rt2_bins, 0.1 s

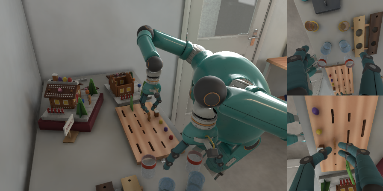R 407 29 75, 6 1 -100, 98 17 6, 16, tips 0 -17 146, 12 16 147, -12 15 147. L 377 492 194, 1 0 -100, 100 -7 1, 126, tips 0 75 145, 12 -74 147, -12 -74 147. Base. Camera 594 865 652, -16 -85 -51, -99 17 3

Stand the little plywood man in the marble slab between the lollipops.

0 128 128 120 128 128 128 224 128 128 128 128 128 128 128 128 128 128 128 128 128 128 128 0 128 128 128 128 128 128 128 128 128 128 128 128
